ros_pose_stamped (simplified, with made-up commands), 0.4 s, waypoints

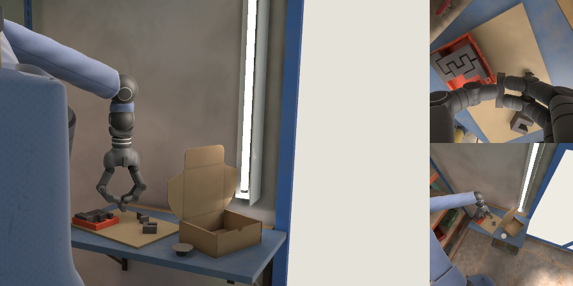R 588 -651 74, 0 0 -100, -20 -98 0, 5, tips 0 -16 159, 15 12 161, -15 12 161. Base. Camera -735 -10 516, 79 -59 -17, -60 -80 3
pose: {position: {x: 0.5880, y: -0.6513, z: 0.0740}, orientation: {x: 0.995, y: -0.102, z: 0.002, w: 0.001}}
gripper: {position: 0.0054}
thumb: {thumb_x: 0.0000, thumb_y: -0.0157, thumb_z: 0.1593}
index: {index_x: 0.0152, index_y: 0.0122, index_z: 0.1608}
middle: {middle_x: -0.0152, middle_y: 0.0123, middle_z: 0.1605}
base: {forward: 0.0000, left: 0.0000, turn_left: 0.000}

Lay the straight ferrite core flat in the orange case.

pose: {position: {x: 0.6325, y: -0.6116, z: 0.0743}, orientation: {x: 0.918, y: -0.396, z: -0.001, w: 0.001}}
gripper: {position: 0.0000}
thumb: {thumb_x: 0.0000, thumb_y: -0.0082, thumb_z: 0.1548}
index: {index_x: 0.0152, index_y: 0.0057, index_z: 0.1573}
middle: {middle_x: -0.0152, middle_y: 0.0063, middle_z: 0.1576}
